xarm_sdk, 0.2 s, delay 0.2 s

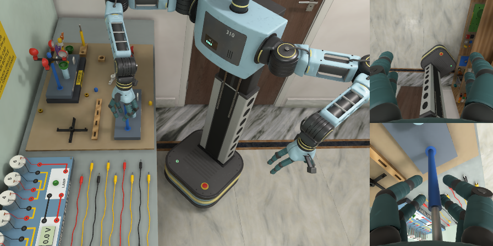R 494 -145 155, 21 10 -97, -32 95 3, 30, tips 18 -21 131, 19 25 131, -19 18 131, -19 -18 132. L 251 470 239, 0 0 -100, 77 -64 0, 112, tips 19 66 131, 19 -66 131, -19 -66 131, -19 66 131. Base. Camera 941 525 1139, -48 -38 -79, -70 71 8
right.set_servo_cartesian([494.3, -144.7, 154.9, 178.5, 13.4, -161.7])
right.set_gripper_position(226)
right.move_thumb(18.5, -20.8, 130.8)
right.move_index(18.6, 25.1, 130.5)
right.move_middle(-18.6, 18.4, 131.5)
right.move_ring(-18.6, -17.5, 131.6)
left.set_servo_cartesian([251.1, 469.8, 238.9, 179.8, 0.2, 49.9])
left.set_gripper_position(850)
left.move_thumb(18.6, 66.1, 131.0)
left.move_index(18.6, -66.1, 131.0)
left.move_middle(-18.6, -66.1, 131.0)
left.move_ring(-18.6, 66.1, 131.0)
base.move(0.0, 0.0, 0.0)

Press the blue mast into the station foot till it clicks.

right.set_servo_cartesian([494.6, -144.5, 156.1, 178.6, 13.4, -161.7])
right.set_gripper_position(239)
right.move_thumb(18.4, -24.0, 130.7)
right.move_index(18.6, 23.4, 131.5)
right.move_middle(-18.6, 22.8, 131.3)
right.move_ring(-18.6, -23.1, 131.3)
left.set_servo_cartesian([251.7, 470.0, 238.6, 179.8, 0.2, 49.9])
base.move(-0.2, 0.1, 0.0)
